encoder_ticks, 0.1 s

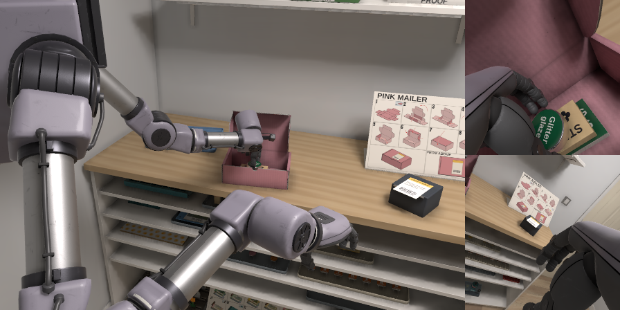R joints -15 46 132 45 -49 2, 450 -300 1095, 29 17 -94, 83 44 34, 52, tips 15 13 124, 24 80 126, 5 80 125, -14 81 121, -35 81 109. L joints 33 4 48 -31 -63 68, 621 394 912, 0 0 -100, -51 -86 0, 63, tips 14 -7 125, 24 -85 125, 5 -86 125, -11 -40 66, -27 -38 59. Torso joints 680. Base. Camera 78 -811 1593, 32 84 -44, 94 -35 1
1880,2566,3549,2554,1495,2071,52,15,13,124,24,80,126,5,80,125,-14,81,121,-35,81,109,2421,2090,2596,1694,1327,2822,63,14,-7,125,24,-85,125,5,-86,125,-11,-40,66,-27,-38,59,680,0,0,2048

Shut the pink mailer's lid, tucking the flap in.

1879,2566,3549,2554,1496,2071,52,15,14,125,23,80,126,5,80,125,-14,81,121,-36,81,109,2414,2088,2634,1700,1300,2806,64,15,-7,125,24,-85,125,5,-86,125,-11,-40,66,-27,-38,60,680,0,0,2048
